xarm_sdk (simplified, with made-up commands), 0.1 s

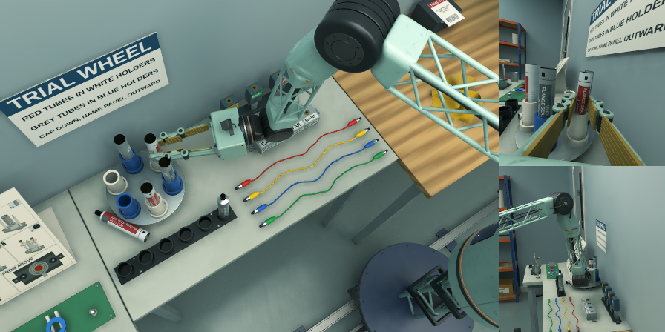R 806 665 1019, 34 93 -10, 94 -34 0, 30. Base. Camera 263 751 2099, 31 -24 -92, -53 -85 4
arm.set_servo_cartesian([805.9, 664.8, 1019.1, -177.8, -84.0, 67.6])
arm.set_gripper_position(144)
base.move(0.0, 0.0, 0.0)

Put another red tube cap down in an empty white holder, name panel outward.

arm.set_gripper_position(212)
